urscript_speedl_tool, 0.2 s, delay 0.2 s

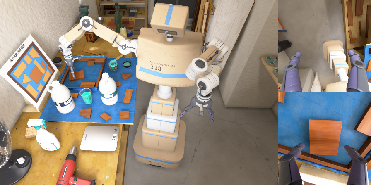R -551 994 1194, 0 100 0, 28 0 -96, 112, tips 0 -65 146, 0 64 147. L 262 772 566, 0 100 0, -97 0 23, 126, tips 0 75 146, 0 -74 147. Base. Camera 1056, -2 72 69, 100 3 0

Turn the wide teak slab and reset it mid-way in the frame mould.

speedl(in_tool([0.003, 0.000, 0.037, 0.00, 0.00, 0.00]), a=5) # right
rq_move(27) # right
set_thumb([0.000, 0.000, 0.000]) # right
set_index([0.000, 0.000, 0.000]) # right
speedl(in_tool([0.000, 0.000, 0.000, 0.00, 0.00, 0.00]), a=5) # left
rq_move(0) # left
set_thumb([0.000, 0.000, 0.000]) # left
set_index([0.000, 0.000, 0.000]) # left
set_base([0.000, 0.000, 0.00])
